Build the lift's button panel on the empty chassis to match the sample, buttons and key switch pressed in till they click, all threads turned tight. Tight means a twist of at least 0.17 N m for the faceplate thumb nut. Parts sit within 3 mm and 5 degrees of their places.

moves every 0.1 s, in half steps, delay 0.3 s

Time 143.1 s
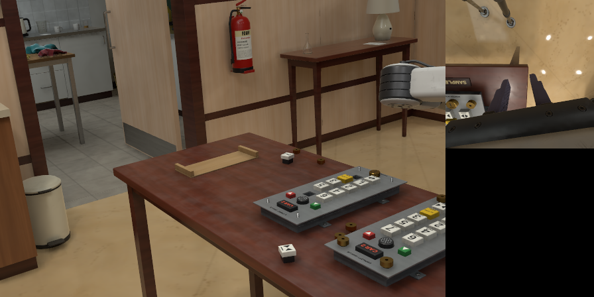C518 R680631508500600500573500432037e598574549

B497505502
hold
hold
hold
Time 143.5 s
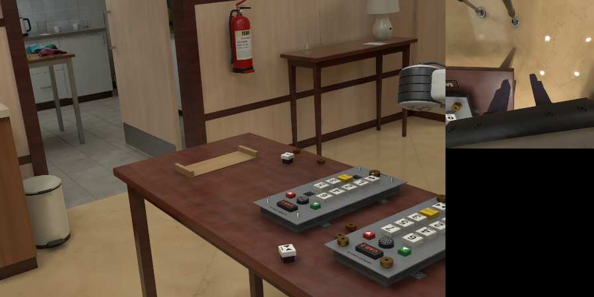C518 R688631502500600500574500433037e605574541

hold
R478500482500490500510
R451500466500480500500
R417500465500464500500
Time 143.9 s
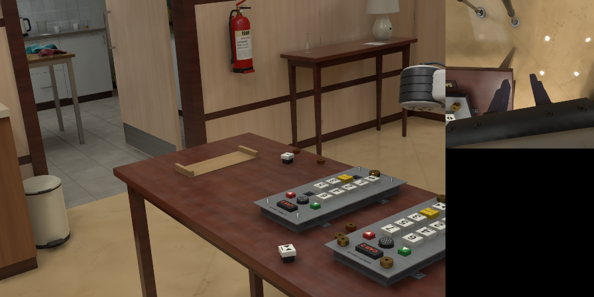C518 R688631502500600500574500433037e605574541

R389500473500450500500
R373500489500444500500
R368500501500442500500e470532601
R366500507500440500500e483508604
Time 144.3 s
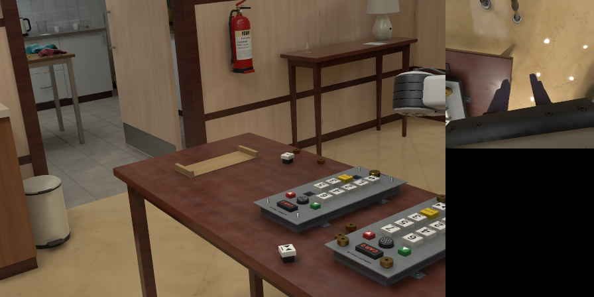C518 R678631496500600500584500445041e602579546

R367500513500440500500e492496601
R369500515500438500500e498496591
R369500515500438500500e503492578
R369500515500440500500
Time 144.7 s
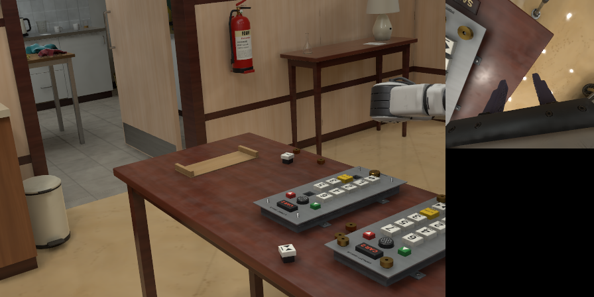C518 R650630495500600500599500485047e595586567

R369500513498440500500e504504550
R369500513498440500500e506496542
R369500515498440502500e504500528
R369500513500438502500e499516512
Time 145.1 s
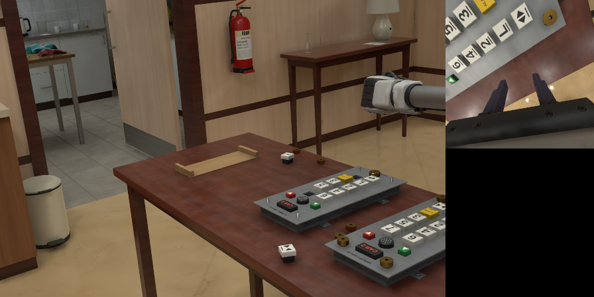C518 R621630497501600501596499530047e595586584

R369502513500438500500e498512502
R369502513500440500500e502488496
R369500513498440502500e501486488
R368498511498440502500
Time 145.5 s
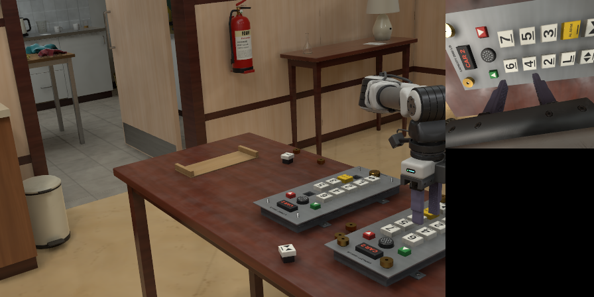C518 R592630500500600500573500568047e596588590

R368500511500438500500
R368500511500438502500
R372502511498440502500
R386512508498448502500
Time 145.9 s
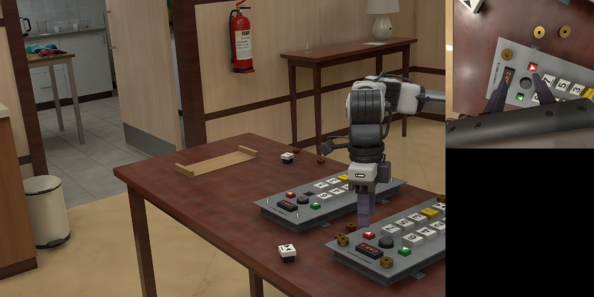C518 R563630503501600500537500593047e595587587

R406524504500456502500
R444538501500472502500
R478546498500488502500
R494530497
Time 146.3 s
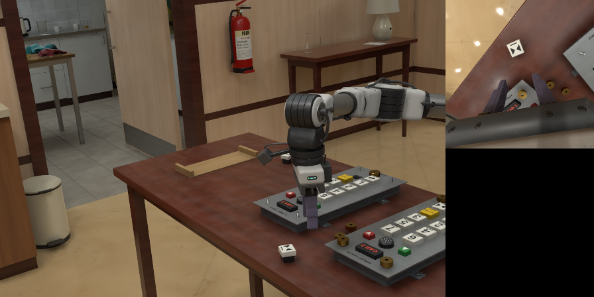C518 R536631506501600500495500600047e594588574

R500512496
hold
hold
R492516499
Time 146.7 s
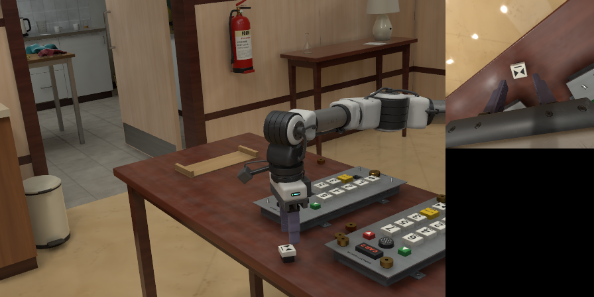C518 R528639506500600500482500598047e594592568

R486532499500502500500
R490538499
R496532500
R498518500
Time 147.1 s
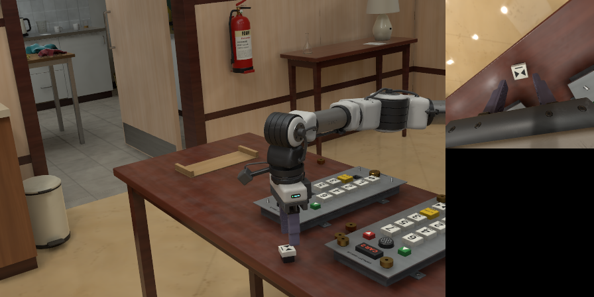C518 R528640506500600500482500598047e594593567

R500506500
hold
R500500500500500500475
hold
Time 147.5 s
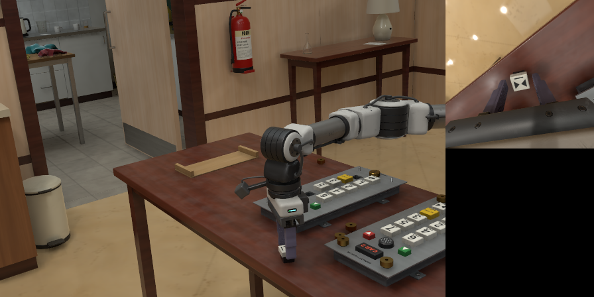C518 R526647506500600500483500599047e594596566

hold
hold
hold
hold
